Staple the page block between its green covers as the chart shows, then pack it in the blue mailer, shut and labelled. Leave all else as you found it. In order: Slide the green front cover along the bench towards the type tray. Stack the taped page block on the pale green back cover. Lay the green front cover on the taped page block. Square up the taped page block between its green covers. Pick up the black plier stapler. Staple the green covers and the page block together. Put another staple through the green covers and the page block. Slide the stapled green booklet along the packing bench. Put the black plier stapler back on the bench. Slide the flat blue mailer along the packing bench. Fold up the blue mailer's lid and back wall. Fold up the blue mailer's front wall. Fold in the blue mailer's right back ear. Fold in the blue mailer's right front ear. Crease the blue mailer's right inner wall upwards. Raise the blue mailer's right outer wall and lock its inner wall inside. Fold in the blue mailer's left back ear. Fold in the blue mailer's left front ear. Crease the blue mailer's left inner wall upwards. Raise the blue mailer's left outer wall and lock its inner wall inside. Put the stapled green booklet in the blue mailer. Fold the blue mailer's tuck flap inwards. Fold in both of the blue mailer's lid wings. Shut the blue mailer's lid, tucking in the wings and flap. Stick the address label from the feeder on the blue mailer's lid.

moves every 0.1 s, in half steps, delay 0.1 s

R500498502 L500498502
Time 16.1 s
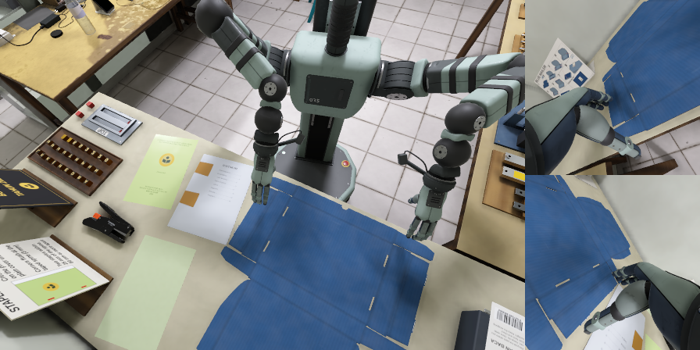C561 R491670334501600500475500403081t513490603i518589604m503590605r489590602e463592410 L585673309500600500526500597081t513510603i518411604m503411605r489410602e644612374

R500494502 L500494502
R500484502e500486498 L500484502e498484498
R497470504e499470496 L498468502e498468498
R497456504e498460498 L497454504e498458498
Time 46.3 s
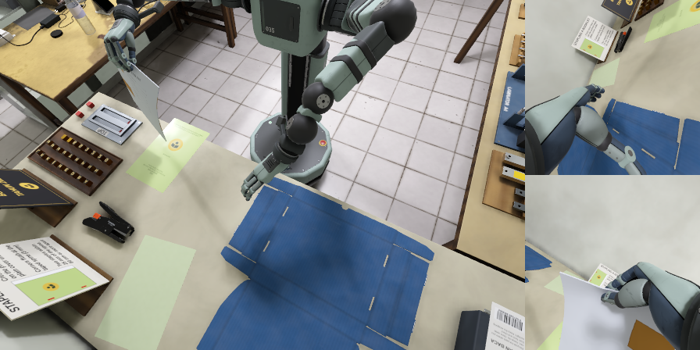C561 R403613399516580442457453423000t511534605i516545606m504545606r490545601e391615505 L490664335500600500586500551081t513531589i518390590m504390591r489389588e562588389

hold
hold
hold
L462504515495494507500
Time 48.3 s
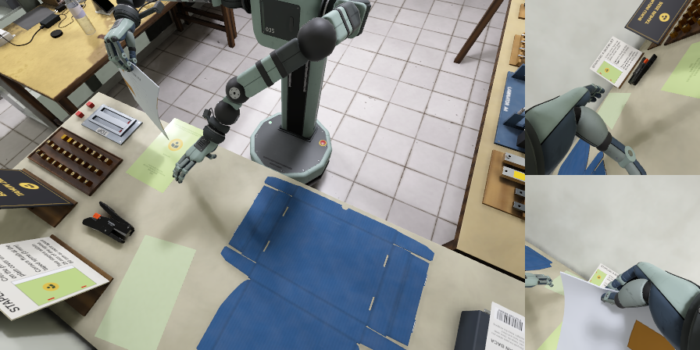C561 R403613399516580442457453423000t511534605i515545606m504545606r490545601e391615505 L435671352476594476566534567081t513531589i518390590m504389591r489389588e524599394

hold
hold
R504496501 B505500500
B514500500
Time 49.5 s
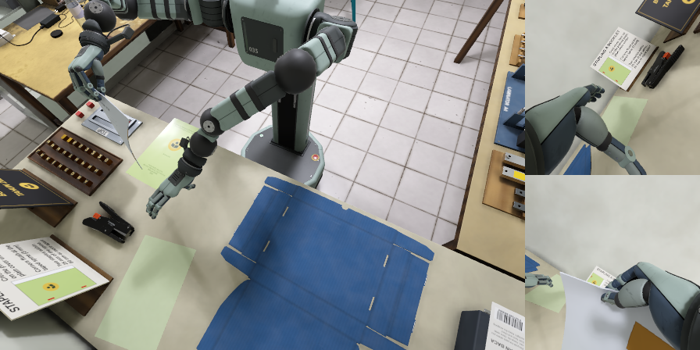C561 R387613371516580442457453423000t511534605i516545606m504545606r490545601e377615479 L420671324476594475566534567081t513531589i518390590m504389591r489389588e510599368

B545501500
B539501500
B532501500
B524500500
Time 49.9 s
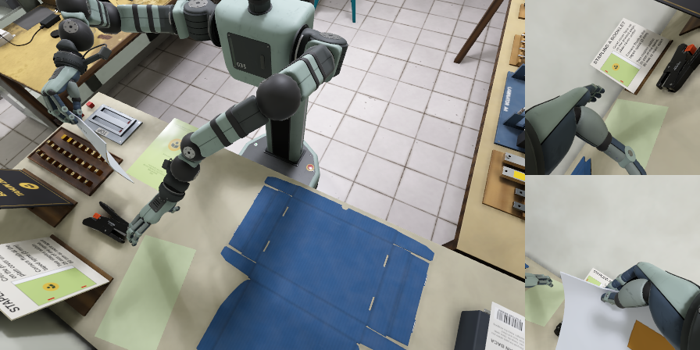C561 R378613353516580442457453423000t511534605i516545606m504545606r490545601e367615459 L411672306476594476566534567081t513531589i518390590m504389591r489389588e499599348

B515500500
hold
hold
hold
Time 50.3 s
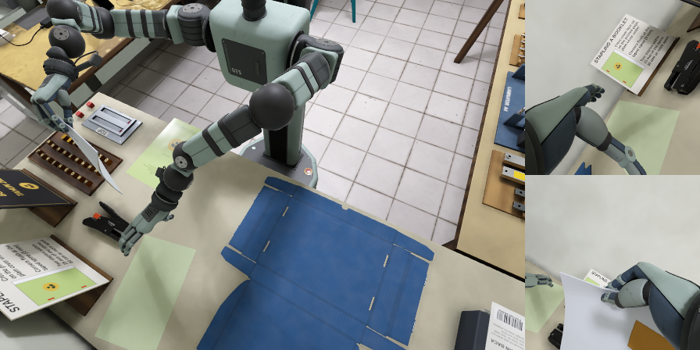C561 R376613350516580442457453423000t511534605i516545606m504545606r490545601e365615456 L409672303476594476566534567081t513531589i518390590m504389591r489389588e498598344

hold
hold
hold
hold
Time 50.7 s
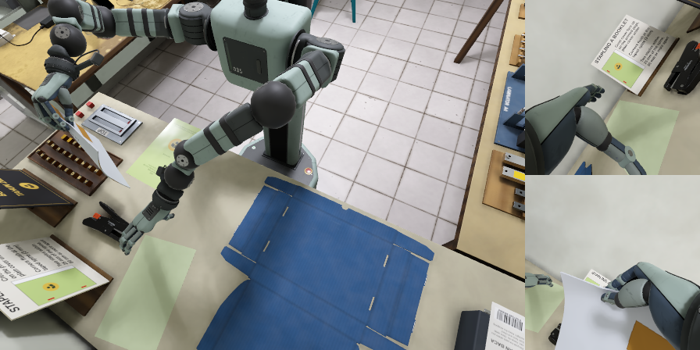C561 R376613350516580442457453423000t511534605i515545606m504545606r490545601e365615456 L409672303476594476566534567081t513531589i518390590m504389591r489389588e497599344

hold
hold
hold
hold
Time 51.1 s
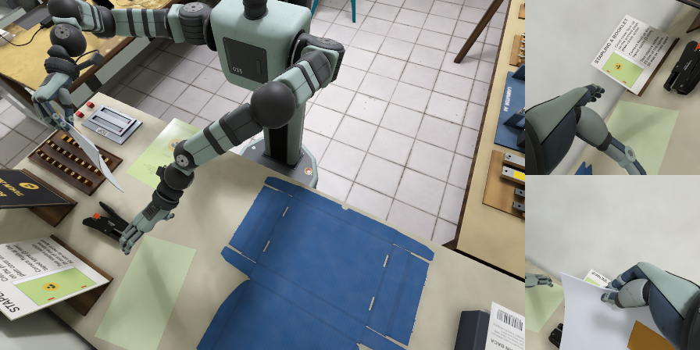C561 R376613350516580442457453423000t511534605i516545606m504545606r490545601e365615456 L409671303476594475566534567081t513531589i518390590m504389591r489389588e498599344

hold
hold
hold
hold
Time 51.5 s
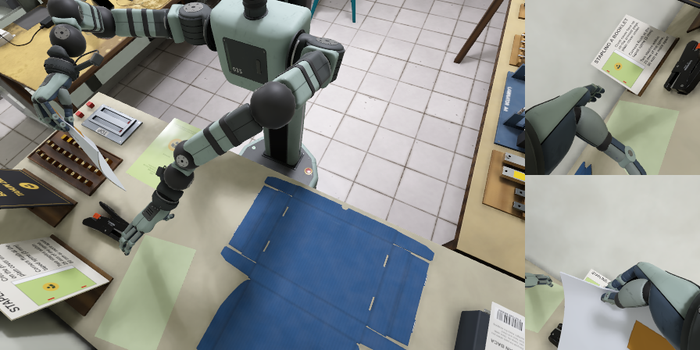C561 R376613350516580442457453423000t511534605i516545606m504545606r490545601e365615456 L409671303476594476566534567081t513531589i518390590m504389591r489389588e497599344

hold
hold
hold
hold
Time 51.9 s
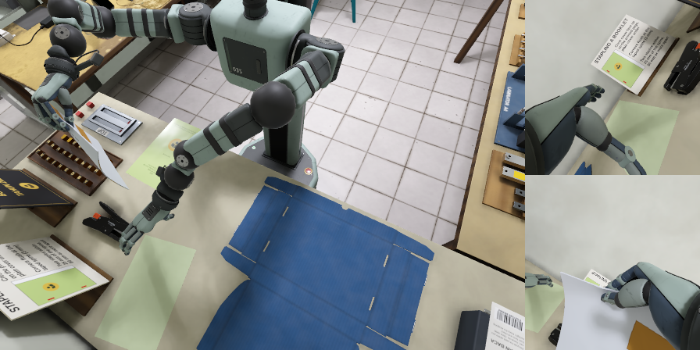C561 R376613350516580442457453423000t511534605i516545606m504545606r490545601e365615456 L409671303476594476566534567081t513531589i518390590m504389591r489389588e497599344

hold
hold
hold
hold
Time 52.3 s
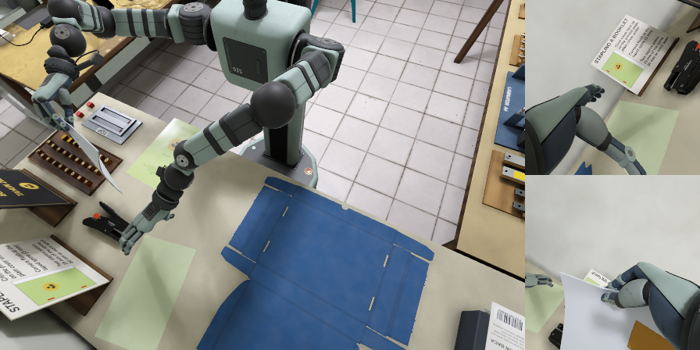C561 R376613350516580442457453423000t511534605i516545606m504545606r490545601e365615456 L409671303476594475566534567081t513531589i518390590m504389591r489389588e497599344

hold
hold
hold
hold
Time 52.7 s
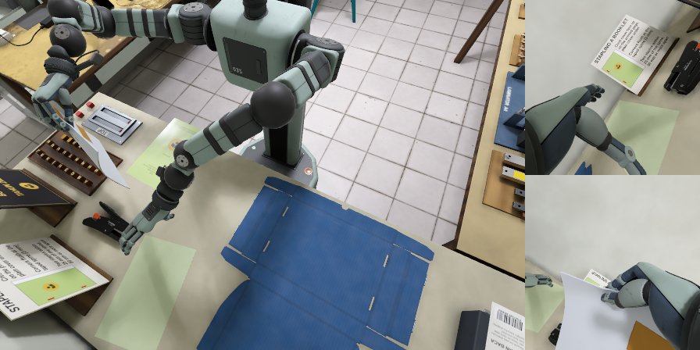C561 R376613350516580442457453423000t511534605i516545606m504545606r490545601e365615456 L409671303476594475566534567081t513531589i518390590m504389591r489389588e497599344

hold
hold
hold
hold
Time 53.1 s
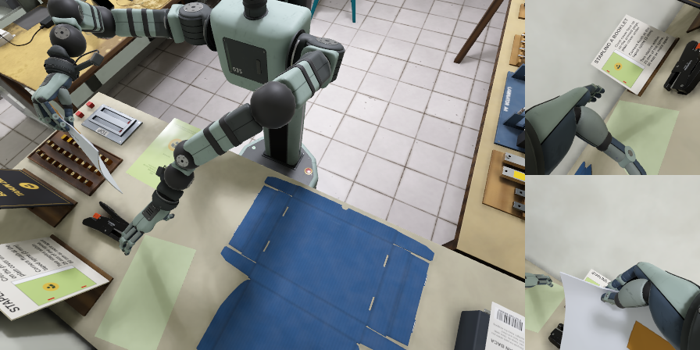C561 R376613350516580442457453423000t511534605i516545606m504545606r490545601e365615456 L409671303476594475566534567081t513531589i518390590m504389591r489389588e497599344

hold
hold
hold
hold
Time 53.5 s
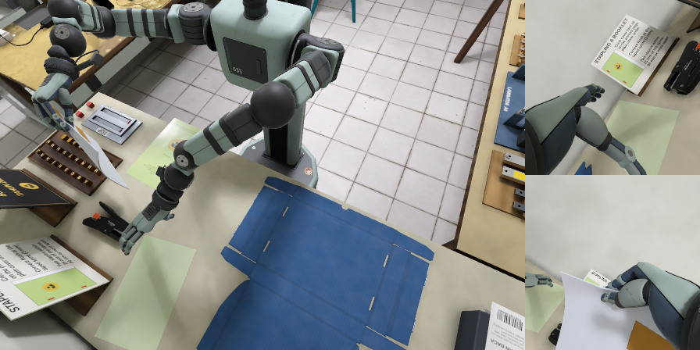C561 R376613350516580442457453423000t511534605i516545606m504545606r490545601e365615456 L409671303476594476566534567081t513531589i518390590m504389591r489389588e497599344

L465522501493500505500
L429544500488500512500
L411558502486500514500
L413554500484500514500
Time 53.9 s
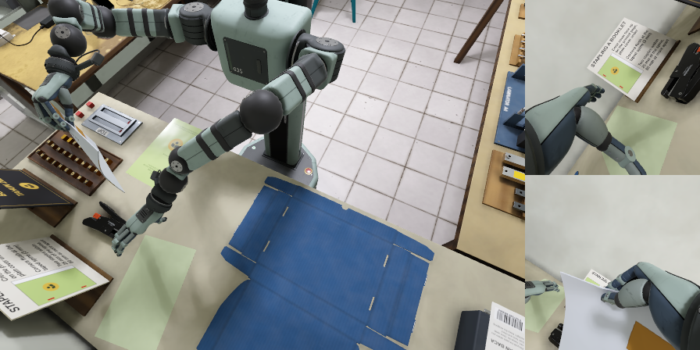C561 R376613350516580442457453423000t511534605i516545606m504545606r490545601e365615456 L399677302471591471563541565081t513531589i518390590m504389591r489389588e491605346

L427546502486500512500
L439538502488500512500
L447536503490500511500
L469538504493500507500
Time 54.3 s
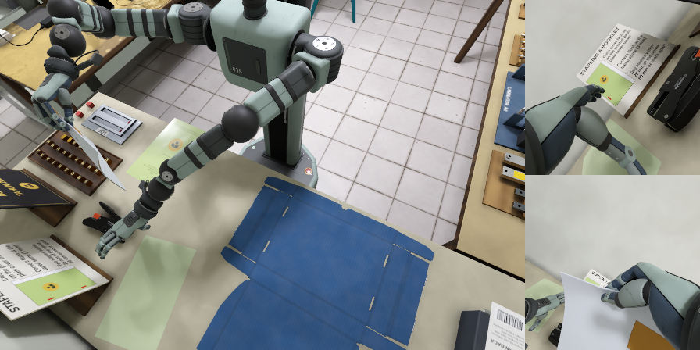C561 R376613350516580442457453423000t511534605i516545606m504545606r490545601e365615456 L383687302464585463559552561081t513531589i518390590m504389591r489389588e477625355

L493538503
L506524503
L508508503
Lt499500500
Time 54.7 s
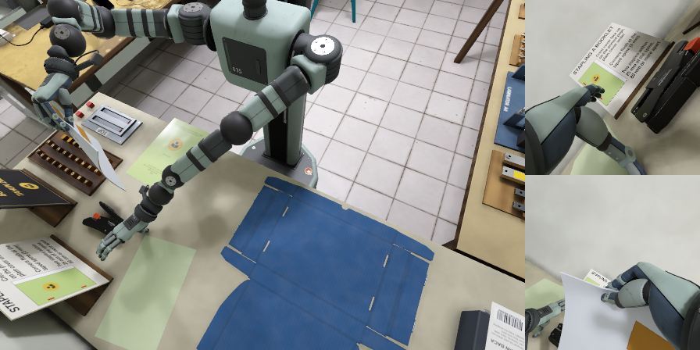C561 R376613350516580442457453423000t511534605i516545606m504545606r490545601e365615455 L380694302462584461558554560081t513532589i518390590m504389591r489389588e473639364

hold
hold
hold
L506500503
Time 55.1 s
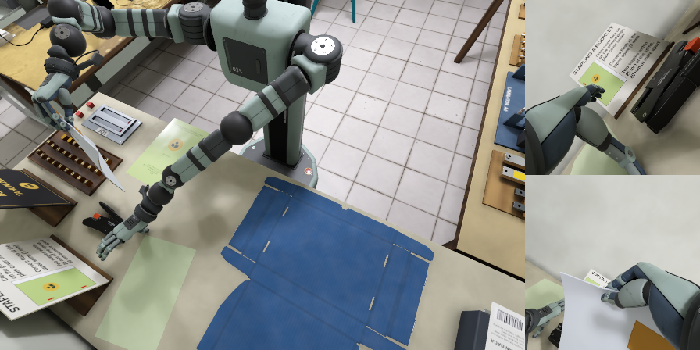C561 R376613350516580442457453423000t511534605i516545606m504545606r490545601e365615455 L380694302462584461558554560081t512531589i518390590m504389591r489389588e472640364

L506502503t499499500
L506504503
Lt500499500
L508502503
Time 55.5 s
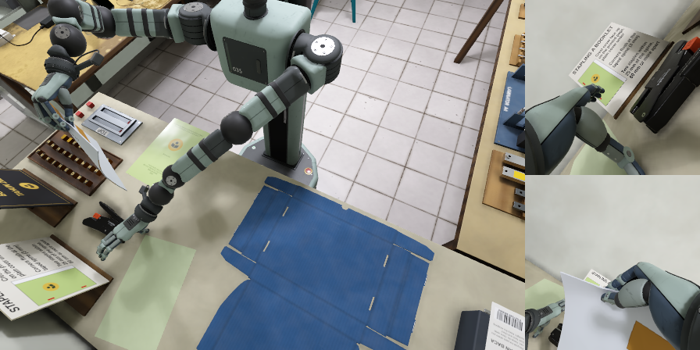C561 R376613350516580442457453423000t511534605i516545606m504545606r490545601e365615456 L379694302462584461559554560081t511531588i518390590m504389591r489389588e472641366

Lt501500501
hold
hold
Lt501500500
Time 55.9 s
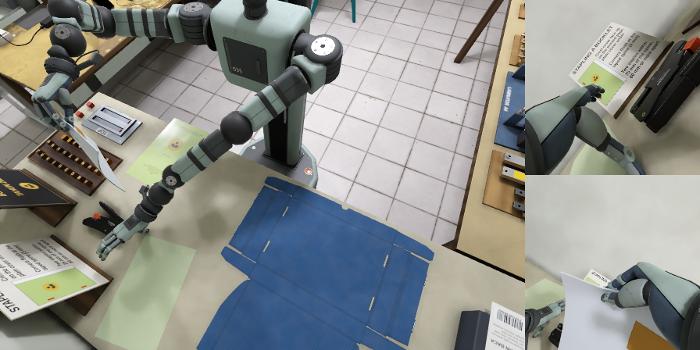C561 R376613350516580442457453423000t511534605i516545606m504545606r490545601e365615455 L380694302462584461559554560081t512531589i518390590m504389591r489389588e472641365

L514504502
L536504501
L561502500
L573502498
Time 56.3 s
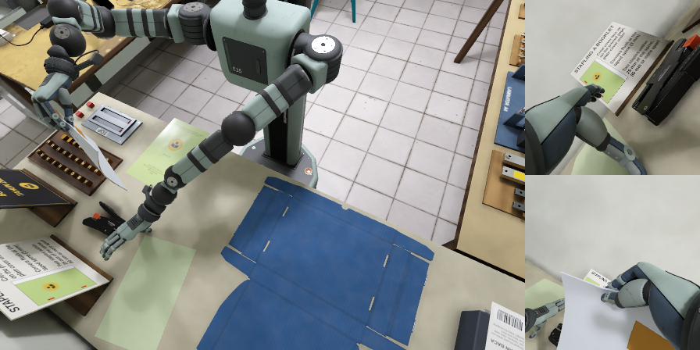C561 R376613350516580442457453423000t511534605i516545606m504545606r490545601e365615455 L384694302462584461559554560081t514531589i518390590m504389591r489389588e475635360

L571504498
L569504498
L571504498
L571504498t498501500
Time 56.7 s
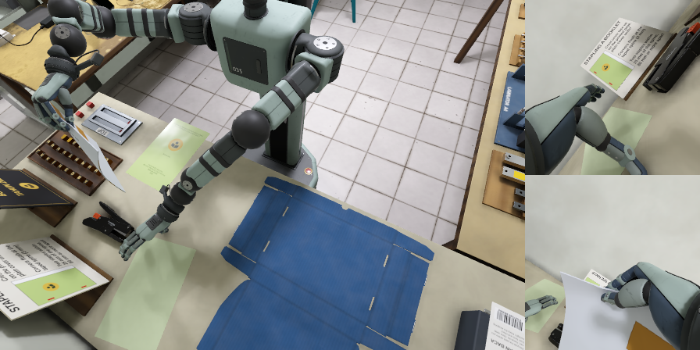C561 R376613350516580442457453423000t511534605i516545606m504545606r490545601e365615456 L398694302462584461558554561081t514531589i518390590m504389591r489389588e484623349

L566506503
L551508523500502498500
L539510542503502496500t497501499
L531510551505500495500t498502498
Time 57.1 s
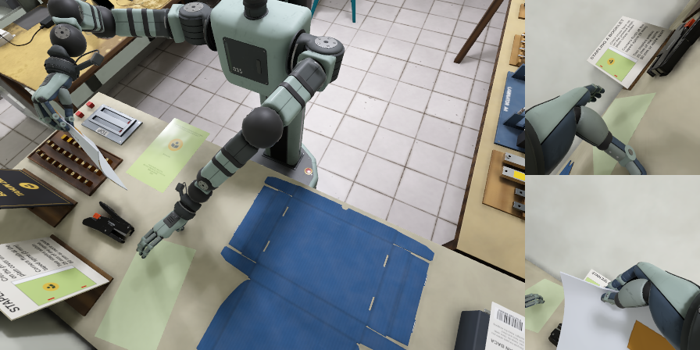C561 R376613350516580442457453423000t511534605i516545606m504545606r490545601e365615456 L410695305463585462559553561081t512530590i518390590m504389591r489389588e491616344

L531512551507500493500
L529514553514500488500
L529516551519500480500
L529516551523500479500
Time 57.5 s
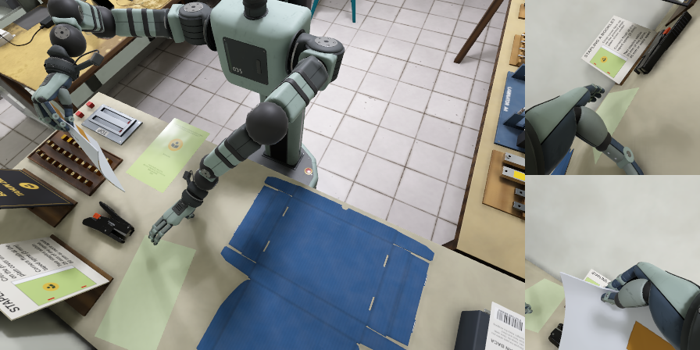C561 R376613350516580442457453423000t511534605i516545606m504545606r490545601e365615456 L415696315470590469563543565081t510531589i518390590m504389591r489389588e494611343

L526514544521500481500t502502499
L514506526
L507500509503500496500t502501499
Lt502501498
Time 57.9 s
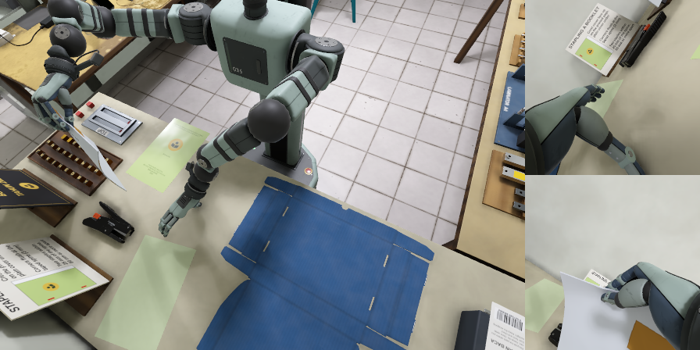C561 R376613350516580442457453423000t511534605i516545606m504545606r490545601e365615456 L420699323481596480567528569081t511531589i518390590m504389591r489389588e495609343

L502498500
hold
L502500502 B498500500
B490500500
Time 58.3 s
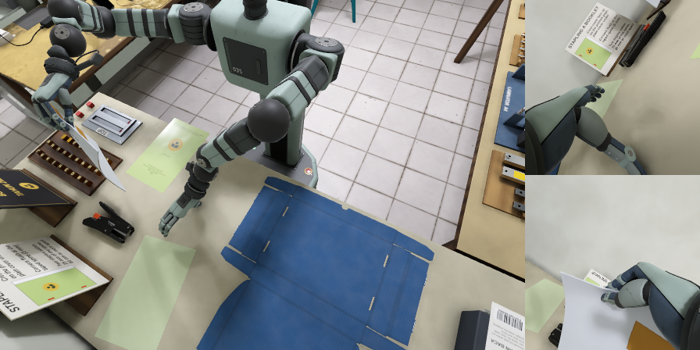C561 R376613350516580442457453423000t511534605i516545606m504545606r490545601e365615456 L420699323481596480567527569081t513532589i518390590m504389591r489389588e495609343

B477500500
B463500500
B451500500
Lt500500499 B443500500
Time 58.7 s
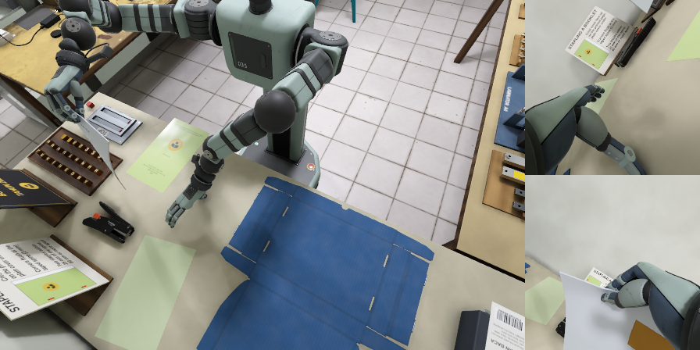C561 R383613362516580442457453423000t511534605i516545606m504545606r490545601e372615469 L427699335481596481567527569081t513532589i518390590m504389591r489389588e502608356

B439500501
B439500501
Lt499500501 B441501500
B449501500
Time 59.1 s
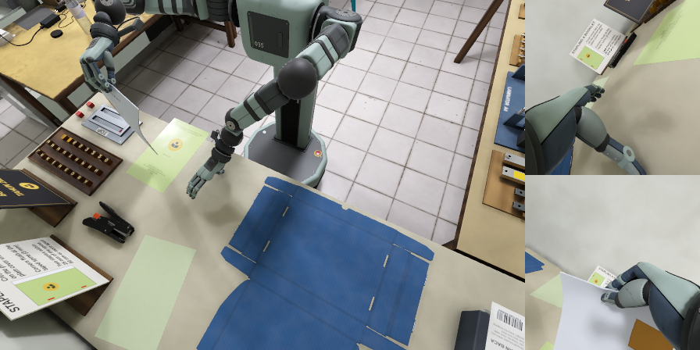C561 R395612383516580442457453423000t511534605i516545606m504545606r490545601e382615486 L439699356481596480567528569081t513531588i518390590m504389591r489389588e512609373

B457500500
B468500500
B482500500
hold
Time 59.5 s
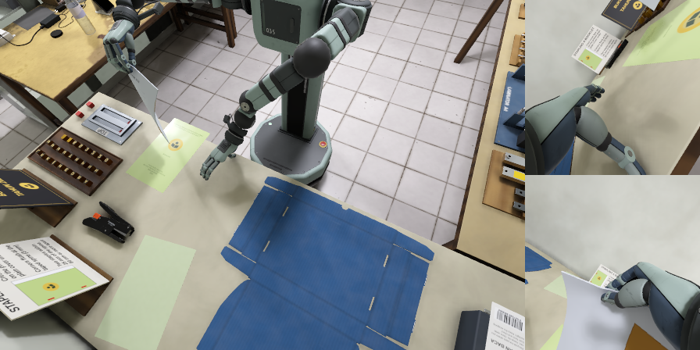C561 R404612398516580442457452423000t511534605i516545606m504545606r490545601e391615502 L447699371481596480567528569081t512531589i518390590m504389591r489389588e521609389

hold
L501502496
hold
hold
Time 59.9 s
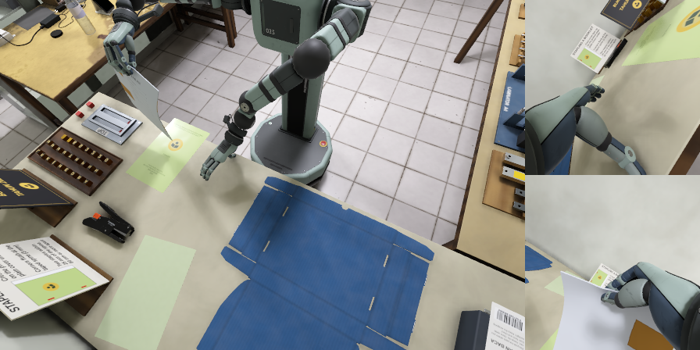C561 R403613397516580442457453423000t511534605i516545606m504545606r490545601e392615503 L446699370481596481567527569081t513532589i518390590m504389591r489389588e522609391

hold
hold
hold
hold
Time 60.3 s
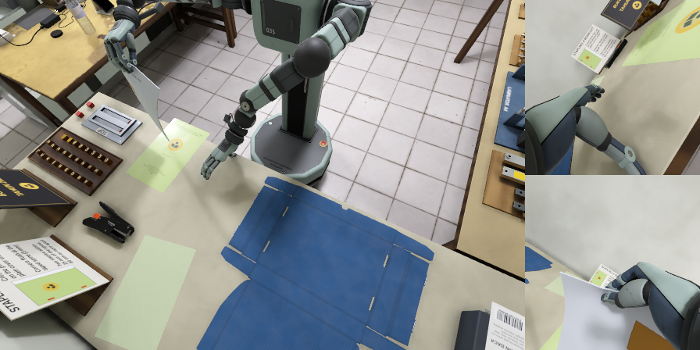C561 R403613398516580442457453423000t511534605i515545606m504545606r490545601e392615503 L447699370481596480567527569081t512532589i518390590m504389591r489389588e522609391

hold
Lt499499500
L502496500
L502472500t500499500
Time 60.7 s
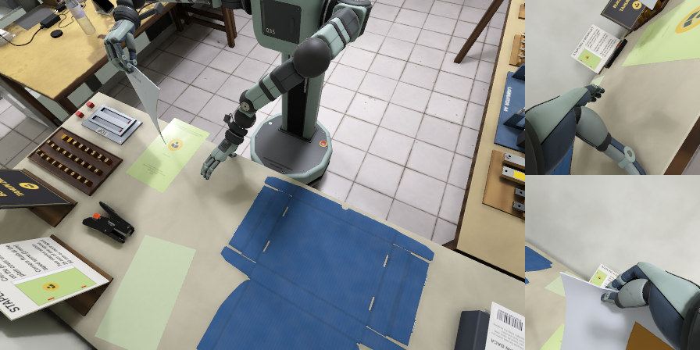C561 R403613398516580442457453423000t511534605i516545606m504545606r490545601e392615503 L447699370481596480567527569081t512531589i518390590m504389591r489389588e522609391

L506446499500500500500
L526438475503506494500t501500500
L549446450508512489500
L562454436510514489500
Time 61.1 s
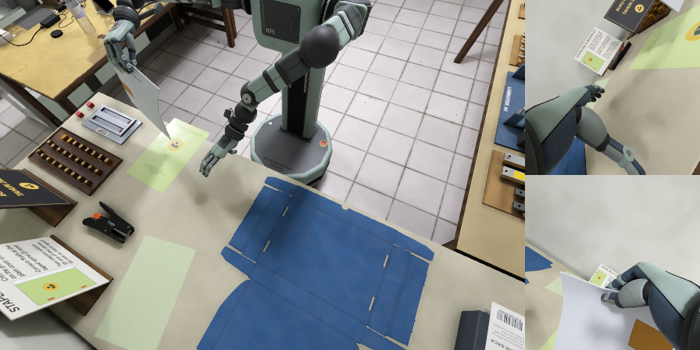C561 R403613398516580442457453423000t511534605i516545606m504545606r490545601e392615503 L450689367484597482570524567081t512531589i518390590m504389591r489389588e526602390

L564456434510516487500
L562454434510516487500
L562454434510516487500
L564454434510516487500e551490493
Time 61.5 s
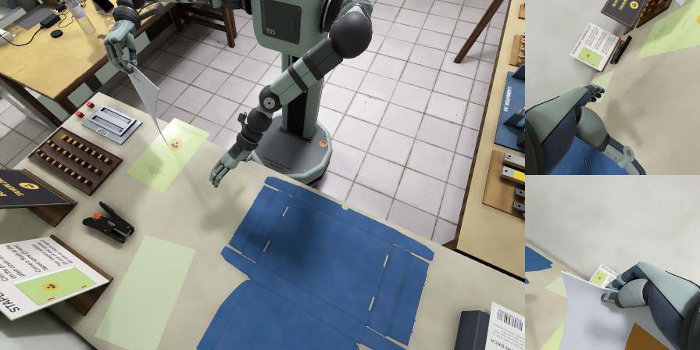C561 R404613397516580442457453423000t511534605i516545606m504545606r490545601e392615503 L463680352491599491579512560081t513531589i518390590m504389591r489389588e541593388

L564454434510516487500
L564454434510514487500
L564456436510514487500
L564456436510514487500
